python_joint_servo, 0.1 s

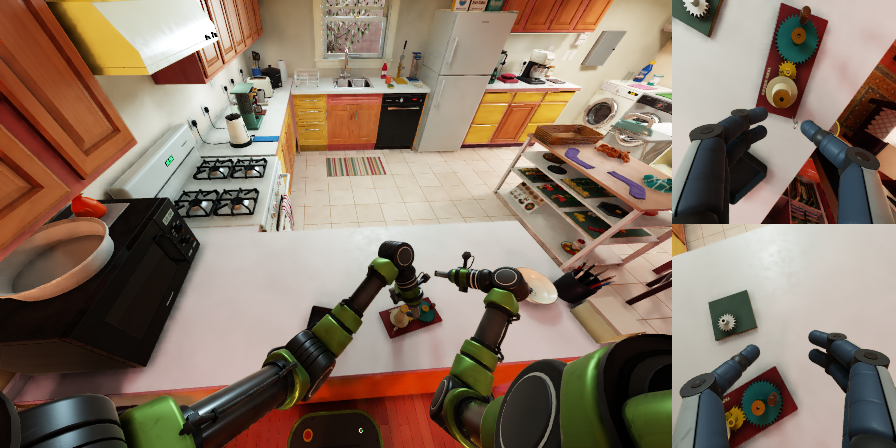R joints 42 7 102 53 -98 61, 547 -449 1071, 56 -11 -82, -21 -98 -2, 54, tips 0 -36 146, 12 35 147, -12 35 147. L joints -47 32 75 42 -109 82, 433 -243 1086, 5 -13 -99, -91 -42 1, 36, tips 0 27 145, 12 -26 147, -12 -26 147. Torso joints 800. Base. Camera 130 7 1808, 69 -5 -72, -6 -100 1
right.servo_j([0.733, 0.129, 1.775, 0.931, -1.714, 1.067])
right.gripper.move(0.054)
right.move_thumb(0.000, -0.036, 0.146)
right.move_index(0.012, 0.035, 0.147)
right.move_middle(-0.012, 0.035, 0.147)
left.servo_j([-0.813, 0.563, 1.303, 0.741, -1.900, 1.433])
left.gripper.move(0.036)
left.move_thumb(0.000, 0.027, 0.145)
left.move_index(0.012, -0.026, 0.147)
left.move_middle(-0.012, -0.026, 0.147)
torso.move(0.800)
base.move(0.000, 0.000, 0.000)

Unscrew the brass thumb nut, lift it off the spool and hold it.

right.servo_j([0.733, 0.128, 1.777, 0.932, -1.714, 1.067])
right.gripper.move(0.055)
left.servo_j([-0.837, 0.727, 1.015, 0.682, -1.947, 1.352])
left.move_thumb(0.000, 0.027, 0.146)
